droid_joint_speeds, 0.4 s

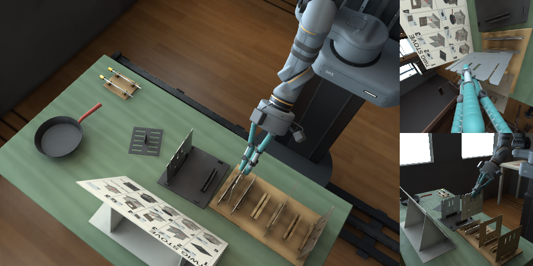R joints 90 -105 39 133 25 -43 68, 532 -79 1007, 70 3 -71, -59 -53 -60, 7. Torso joints 866. Base. Camera 970 25 1960, -42 -25 -87, -57 82 3

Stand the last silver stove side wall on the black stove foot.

[0.22, 0.54, 0.37, -0.19, -0.87, -0.19, 0.19, 1.00, 0.000, 0.000, 0.000, 0.000]
